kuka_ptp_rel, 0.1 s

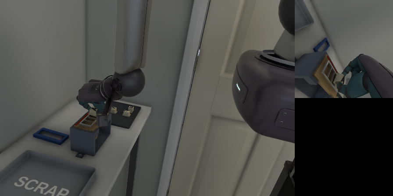R joints -10 66 -6 114 34 -52 -39, 525 -73 121, 15 -57 -81, 99 8 12, 8, tips 15 31 124, 15 64 125, 7 45 62, -10 43 56, -22 42 51. Torso joints 872. Base. Camera 223 472 465, 22 -88 -42, -95 -29 12

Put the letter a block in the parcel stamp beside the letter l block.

PTP_REL {A1 -0.09, A2 0.11, A3 0.05, A4 -0.04, A5 0.12, A6 -0.08, A7 0.00}
GRIP(0.0)
